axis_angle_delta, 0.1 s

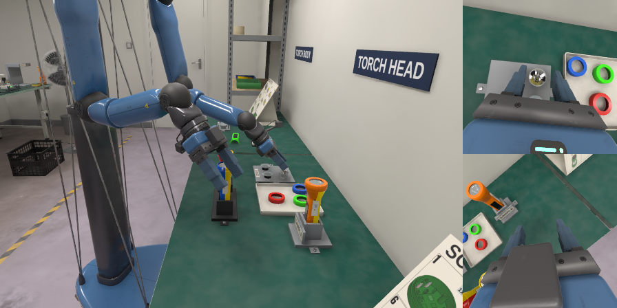R 529 -327 219, 65 -16 -74, -23 -97 0, 66. L 605 170 69, 67 15 -73, 22 -98 0, 53. Base. Camera 702 -914 511, -26 90 -36, 96 28 2

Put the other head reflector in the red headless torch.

right position: 0.0 0.0 0.0
left position: 0.5 0.1 -1.6
base: 0.0 0.0 0.0
